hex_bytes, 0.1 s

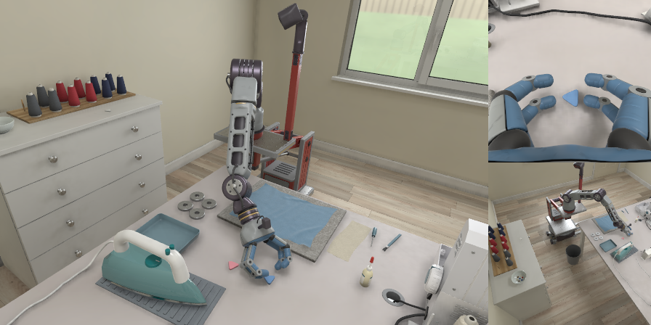R 108 657 604, 42 62 -67, -85 0 -53, 42, tips 18 -29 131, 18 29 130, -18 29 130, -18 -29 130. Base. Camera 1437, 2 47 88, 100 -5 0

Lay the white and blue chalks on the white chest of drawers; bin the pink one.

7FB7FF815800800800ABD800800800800800800800800800800800800800800800
